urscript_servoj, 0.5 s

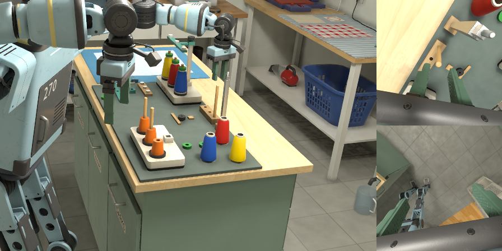R joints -10 130 31 92 -52 94 -159, 400 -407 432, 0 0 -100, 0 -100 0, 110. L joints 108 52 -102 57 -83 89 -37, 543 505 210, -1 0 -100, -65 -76 0, 32. Torso joints 511. Base. Camera 714 -1513 936, -12 90 -42, 98 17 8
servoj([-0.1691, 2.2703, 0.5459, 1.6110, -0.9105, 1.6470, -2.7682]) # right
rq_move(0) # right
servoj([1.8838, 0.9126, -1.7811, 0.9968, -1.4471, 1.5533, -0.6400]) # left
rq_move(181) # left
set_torso([0.511])
set_base([0.000, 0.000, 0.0000])

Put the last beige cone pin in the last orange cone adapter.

servoj([-0.1629, 2.2689, 0.5466, 1.6125, -0.9108, 1.6495, -2.7670]) # right
servoj([1.8306, 0.9121, -1.8417, 1.0031, -1.4197, 1.4438, -0.6399]) # left
set_torso([0.510])
